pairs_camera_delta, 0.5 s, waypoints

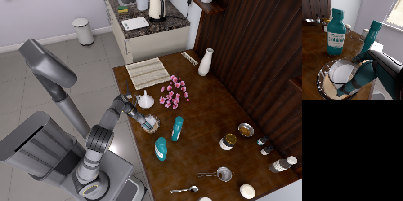R -22 130 1001, 43 33 84, 49 70 -52, 81, tips 11 -8 104, 18 86 105, 3 85 107. Camera 980, -1 -60 -80

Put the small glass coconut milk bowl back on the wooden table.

position x=-13 y=-1 z=-14 rotation rx=+10.9 ry=+15.2 rz=-11.6 grip=-15 thumb thumb_x=+1 thumb_y=+33 thumb_z=+2 index index_x=-1 index_y=-19 index_z=+3 middle middle_x=+0 middle_y=-16 middle_z=+0
